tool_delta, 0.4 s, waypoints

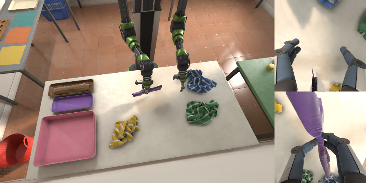R 49 924 465, -7 100 -2, -13 1 99, 0, tips 0 -5 143, 12 7 145, -12 7 145. L 328 951 535, 0 100 0, 28 0 -96, 110, tips 0 64 146, 12 -63 147, -12 -62 147. Base. Camera 1057, -1 90 44, 100 1 0

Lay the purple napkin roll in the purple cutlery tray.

R500500500t500510495i500490496m500492496 L500500500500500500501t500499500i500500500m500500500 B500491500
